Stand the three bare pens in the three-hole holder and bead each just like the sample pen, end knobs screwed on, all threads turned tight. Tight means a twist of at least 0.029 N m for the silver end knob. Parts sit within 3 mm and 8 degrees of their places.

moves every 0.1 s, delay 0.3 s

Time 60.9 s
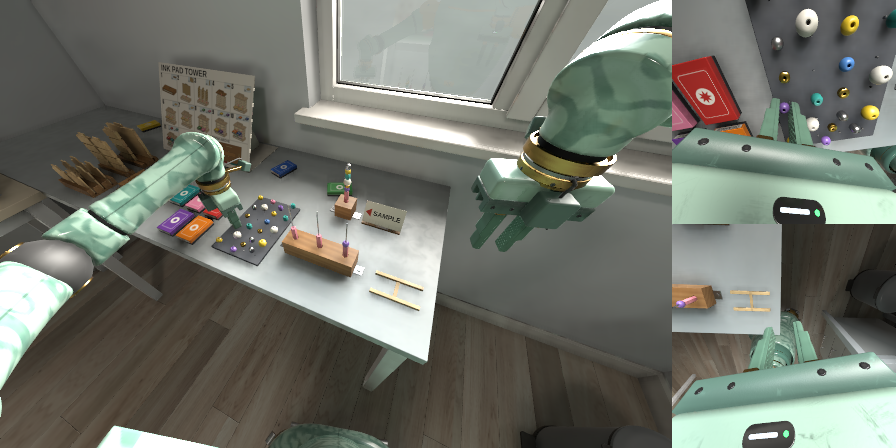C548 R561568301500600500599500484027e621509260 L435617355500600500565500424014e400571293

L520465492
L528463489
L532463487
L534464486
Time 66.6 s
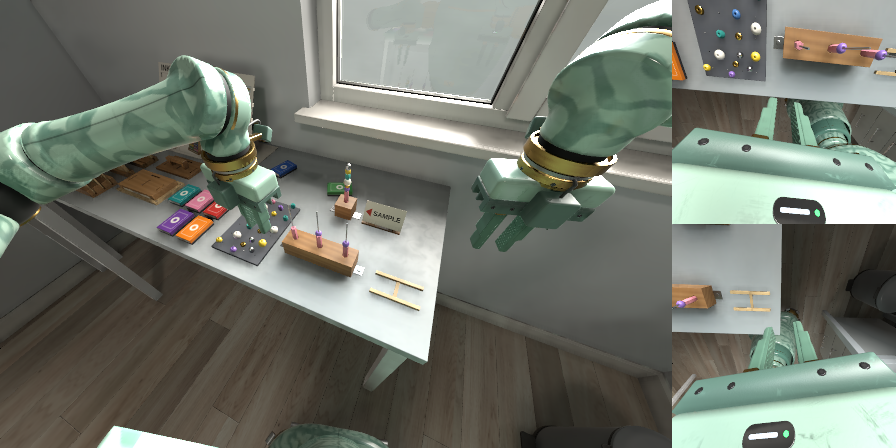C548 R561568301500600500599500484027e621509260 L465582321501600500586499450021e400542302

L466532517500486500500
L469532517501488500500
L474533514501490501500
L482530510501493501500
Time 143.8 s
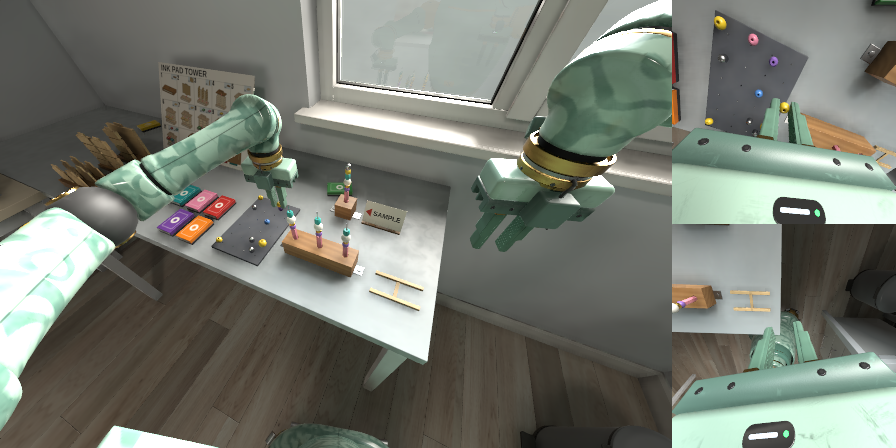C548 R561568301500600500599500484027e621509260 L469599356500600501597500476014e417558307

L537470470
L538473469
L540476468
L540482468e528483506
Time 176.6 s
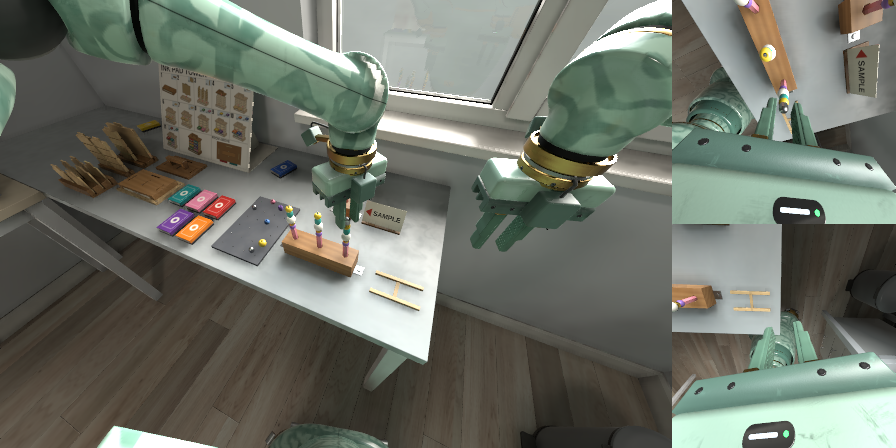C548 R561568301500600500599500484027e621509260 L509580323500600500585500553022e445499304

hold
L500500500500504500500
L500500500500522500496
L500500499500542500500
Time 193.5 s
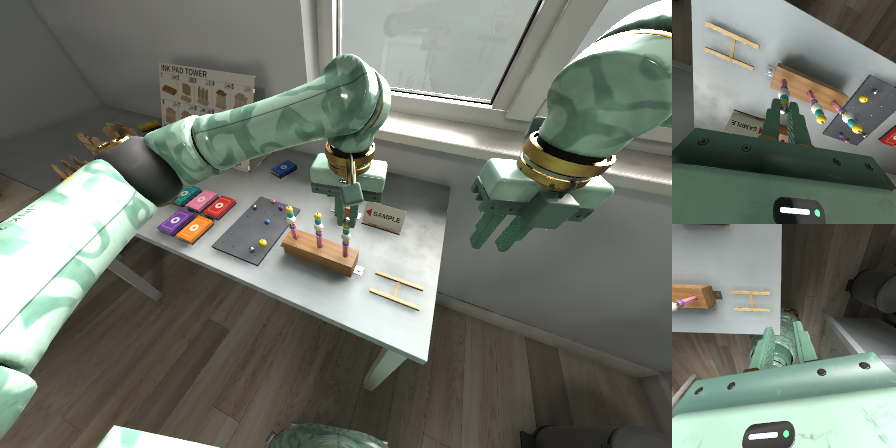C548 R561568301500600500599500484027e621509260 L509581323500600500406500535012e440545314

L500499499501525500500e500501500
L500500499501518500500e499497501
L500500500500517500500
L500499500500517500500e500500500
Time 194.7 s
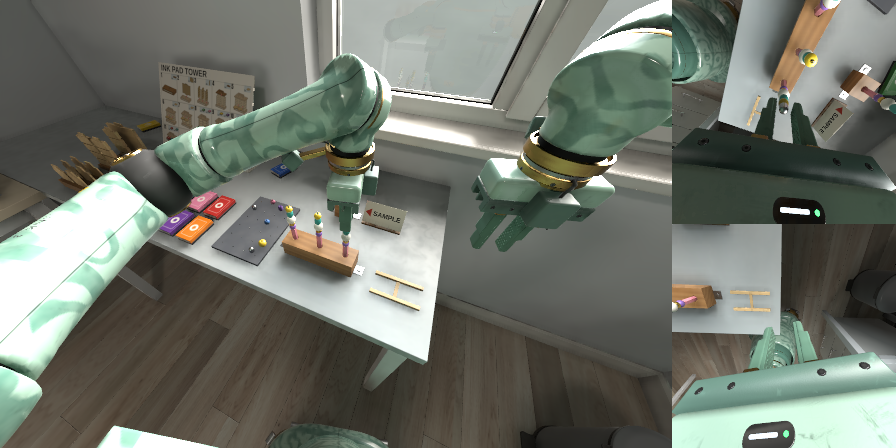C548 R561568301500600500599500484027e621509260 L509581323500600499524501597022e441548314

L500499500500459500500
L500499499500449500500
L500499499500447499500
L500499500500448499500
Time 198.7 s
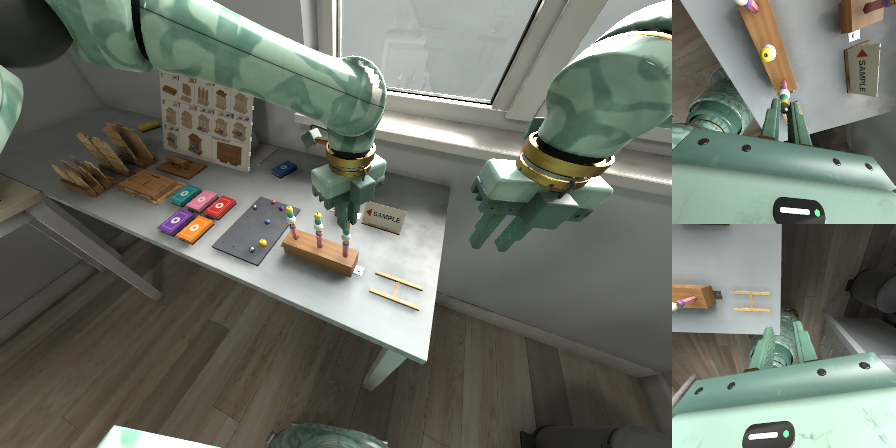C548 R561568301500600500599500484027e621509260 L509581323500600500588500548012e442502306

L500500499500550500500
L500500499500550500500
L500500500501550500500
L500500500501550501500
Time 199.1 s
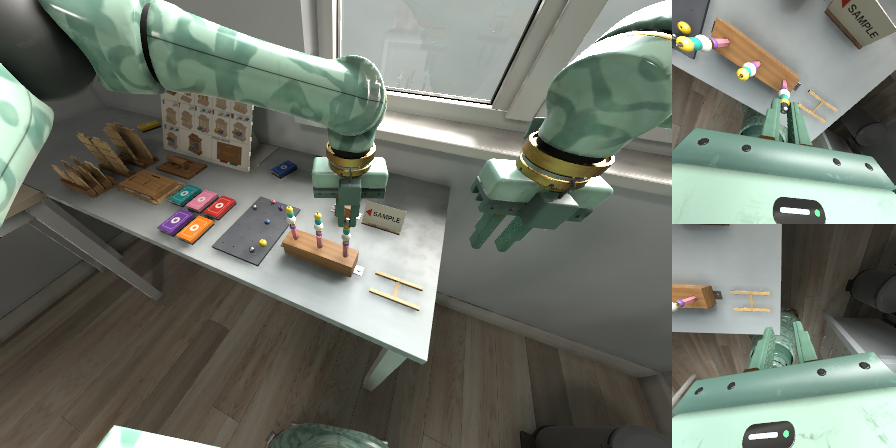C548 R561568301500600500599500484027e621509260 L509581323500600500599500487012e440508309

L500500499501550501500
L500499499500550500500
L500499500500550500500
L500500500500550501500
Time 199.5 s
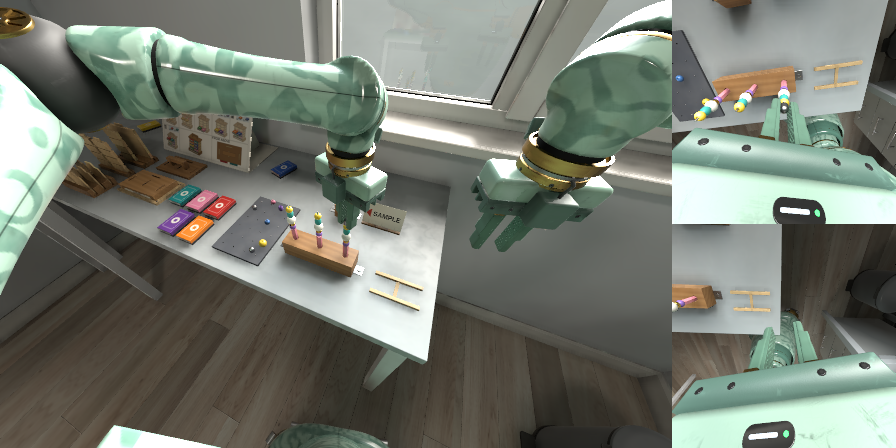C548 R561568301500600500599500484027e621509260 L509581323500600500563500422012e438517312

L500500499501550501500
L500500499501551500500
L500500500500550500500
L500500500500550500500
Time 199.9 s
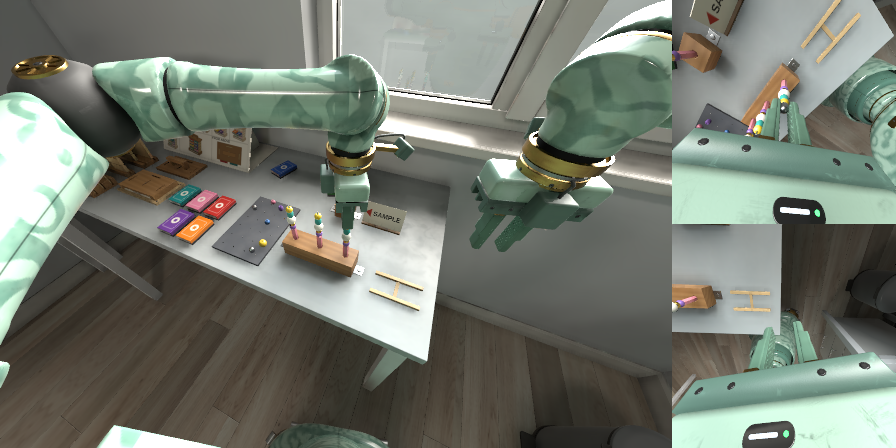C548 R561568301500600500599500484027e621509260 L509581323500600499492499400012e438525313

L501500499501550500500
L501500499501549500500e503521501
L500499499501542500500
L500499500500534500500
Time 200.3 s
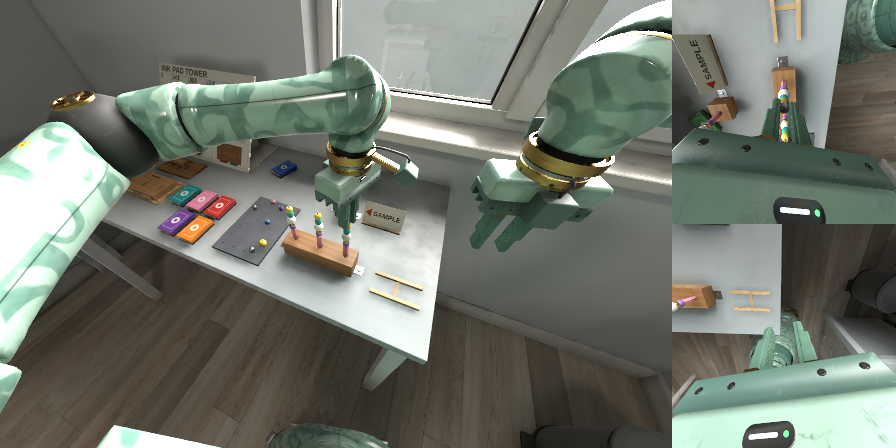C548 R561568301500600500599500484027e621509260 L509581323500600499426499433012e438532314

L500500499500531500500
L500500499501531500500
L500500499501531500500
L500500500500530500500e504514500
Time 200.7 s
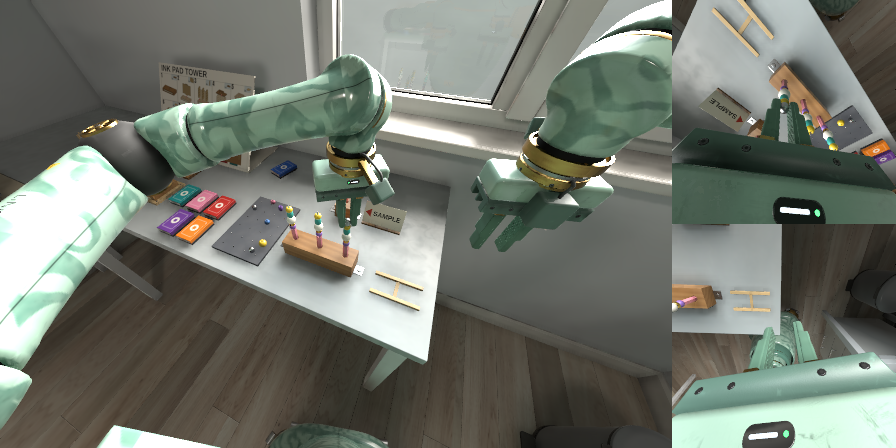C548 R561568301500600500599500484027e621509260 L509581323500600500400500491012e439540314

L500500500500530500500
L500500500500531500500
L500500499501531500500e501503499
L500500499501530500500
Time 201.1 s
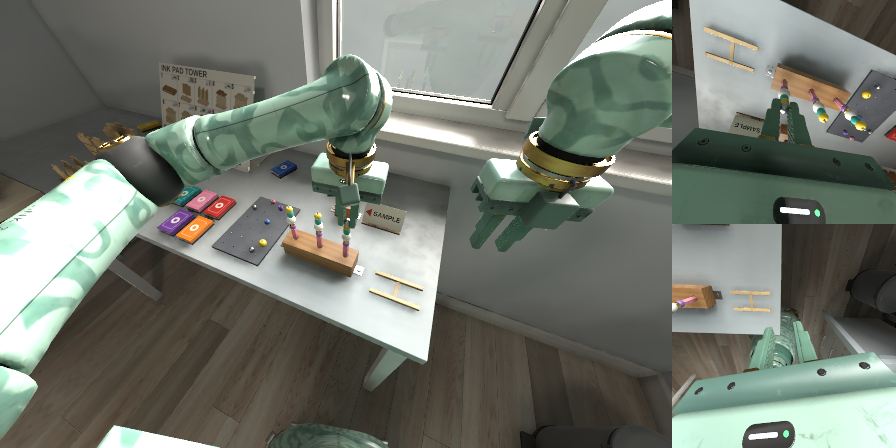C548 R561568301500600500599500484027e621509260 L509580323500600500409500542012e441546314

L500500499500531500500e500500500
L500499500500529500500
L500499500500522500500e499497500
L500499499500515500500
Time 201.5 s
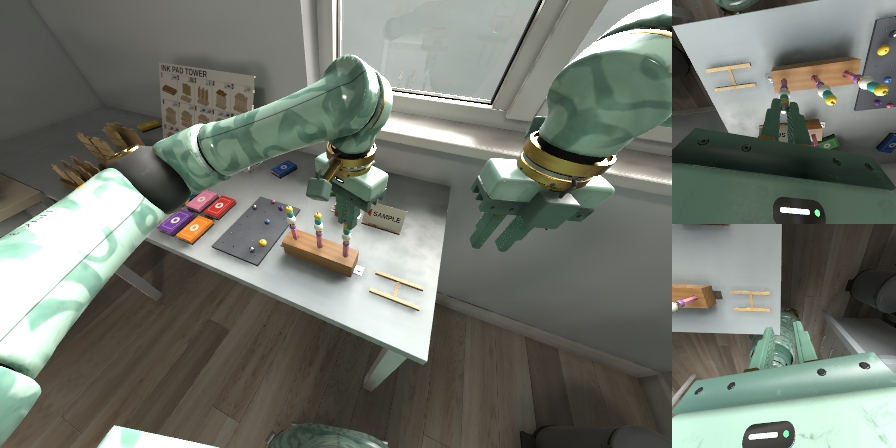C548 R561568301500600500599500484027e621509260 L509581323500600500433500575012e441547314

L500499499500511500500
L500499499500510500500
L500499500500510500500
L500499499501510500500e500498501
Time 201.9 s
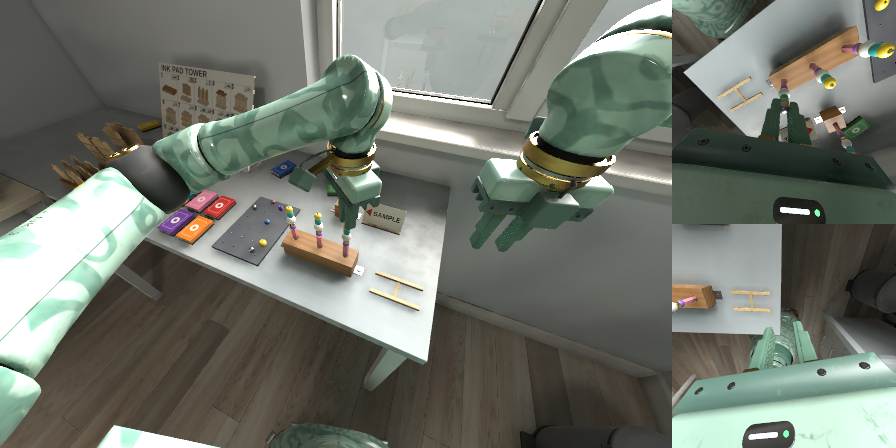C548 R561568301500600500599500484027e621509260 L509581323500600500462500593012e441547314

L500499499500499500500e500500500
hold
hold
hold
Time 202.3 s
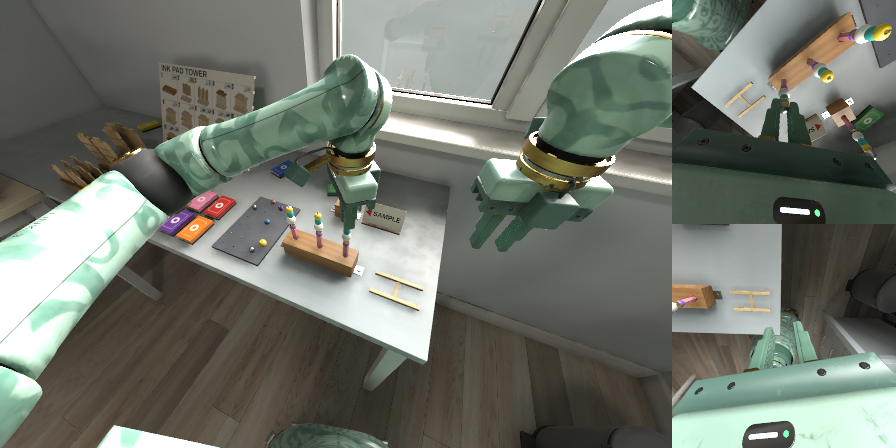C548 R561568301500600500599500484027e621509260 L509581323500600500477500597012e441547314

hold
L500499499500494500500
L500499499500489500500
L500499499500492500500
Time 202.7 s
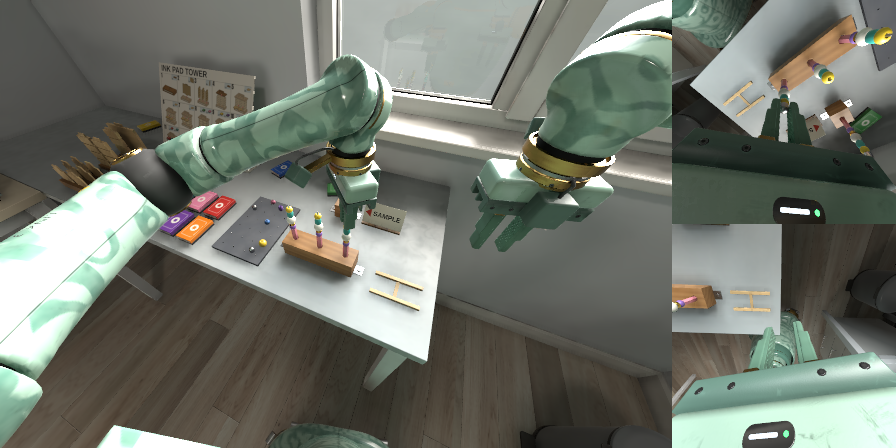C548 R561568301500600500599500484027e621509260 L509581323500600500472500596012e441548314

L500500499500497500516
hold
hold
hold
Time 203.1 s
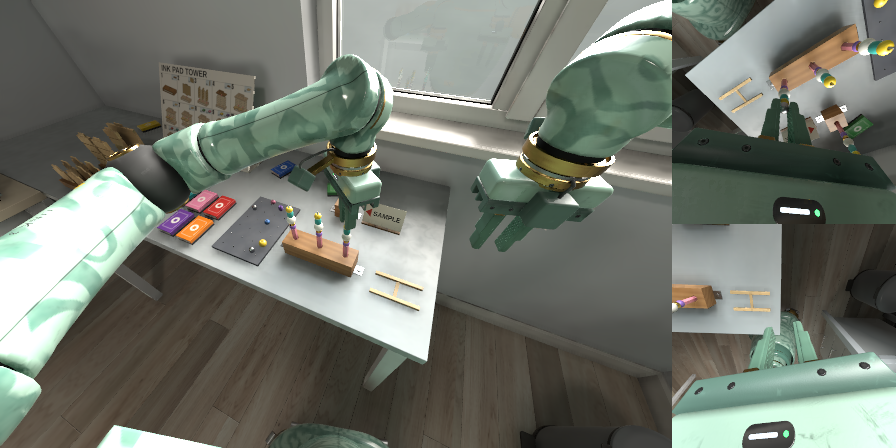C548 R561568301500600500599500484027e621509260 L509581323500600500462500593026e441547314

L499499499500497500500
L499499499500480500500
L500499499500461500500
L500499500500451499500
L500499500500450499500
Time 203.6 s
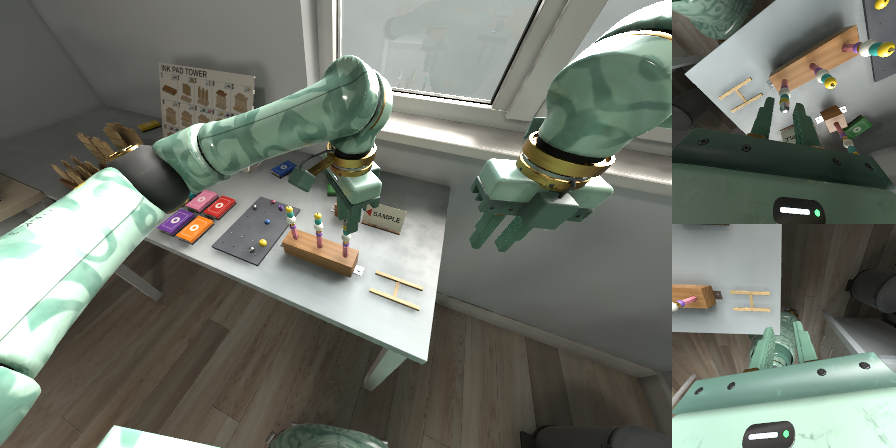C548 R561568301500600500599500484027e621509260 L509581323500600500457500590028e440545314

L500499499499450500500
L500499499499450500500e498484500
L500499500500450500500
L500499500500450500500
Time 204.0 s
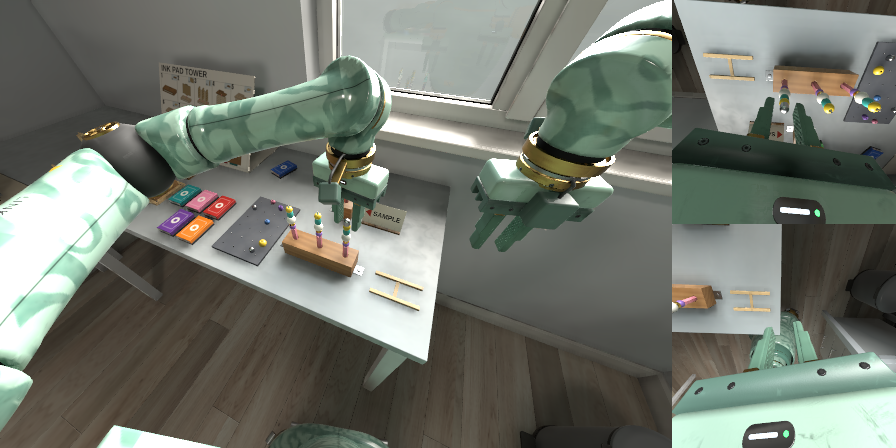C548 R561568301500600500599500484027e621509260 L509581323500600500412500548028e439539314

L500499499500450499500
L500499499499450499500
L499499499499450500500
L500499499499450500500
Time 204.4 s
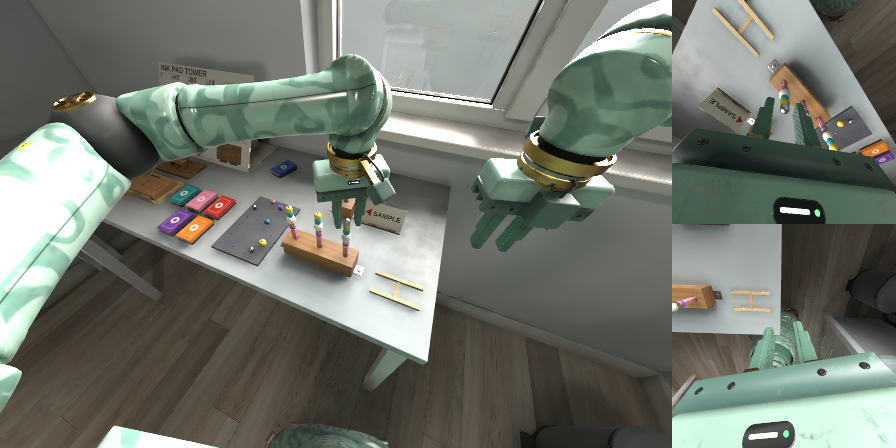C548 R561568301500600500599500484027e621509260 L509581323500600500406500466028e438529314

L500499499500450500500
L500499500500450500500
L500500500500450500500
L500500499499451500500
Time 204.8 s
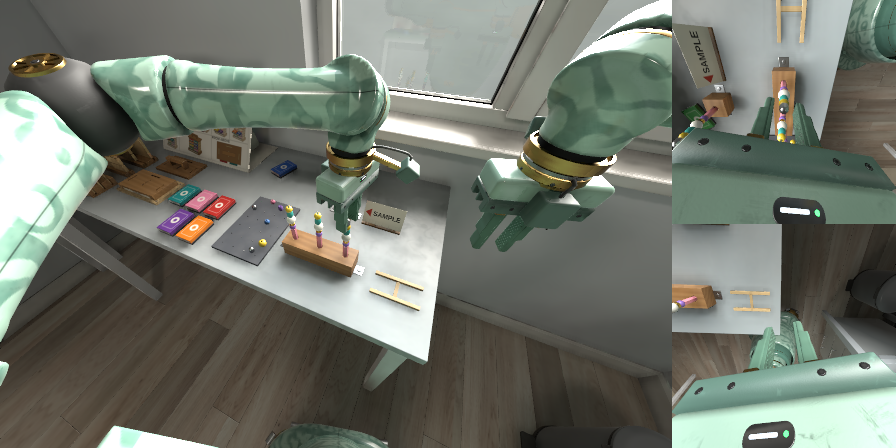C548 R561568301500600500599500484027e621509260 L509581323500600499447500415028e438522313

L500499499499451500500
L499497500500453500500
L498487500500466500500
L495477502500480500500
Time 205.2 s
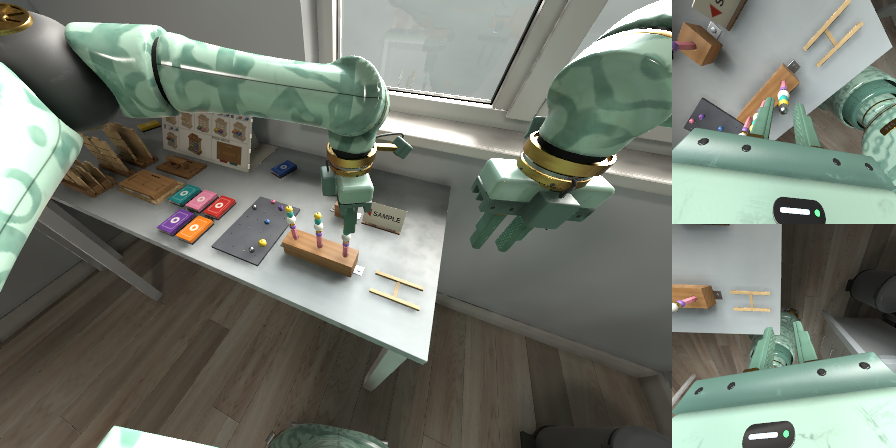C548 R561568301500600500599500484027e621509260 L509581323500600499520499402028e439514311

L484478511500484500500
L471486520500483500497
L462497526500482500500
L459505529500481500500
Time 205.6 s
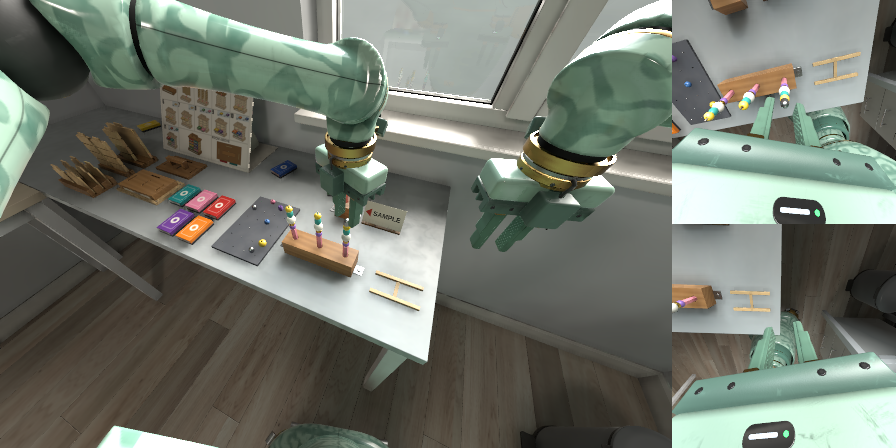C548 R561568301500600500599500484027e621509260 L508574324500600500568500427028e437504307

L459512529500481500500
L459516529500481500500
L460519528500482500500
L461521528501482500497
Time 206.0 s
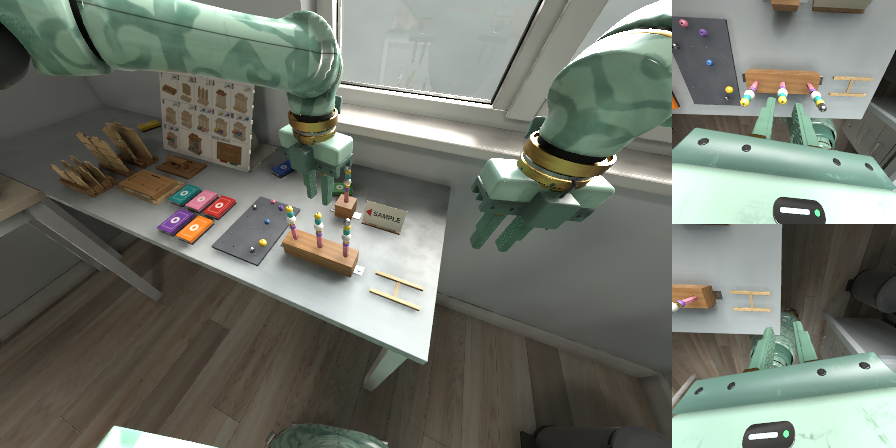C548 R561568301500600500599500484027e621509260 L494573334500600500584499445025e428505306

L461523527501481501500
L461524527500481501500
L462525527500481500500
L462527527501481500497
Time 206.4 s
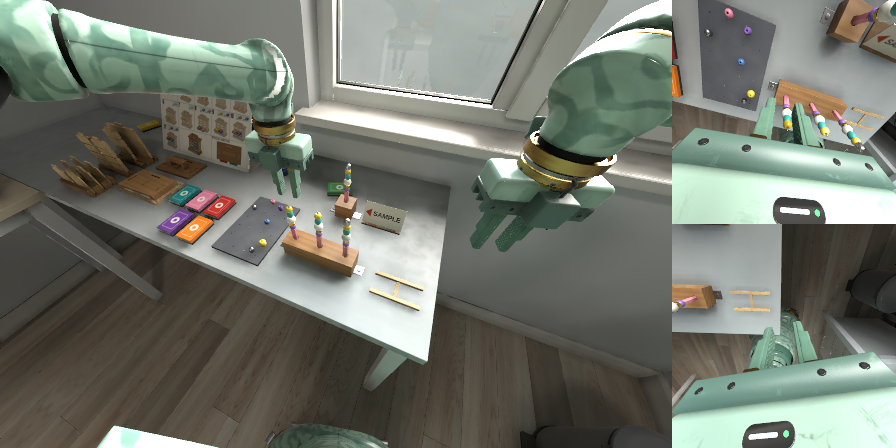C548 R561568301500600500599500484027e621509260 L477582347501600500596499471022e419511306

L462527527501481500500
L463527526501482500500
L467528524501484500500
L472529520501486500500e499529504
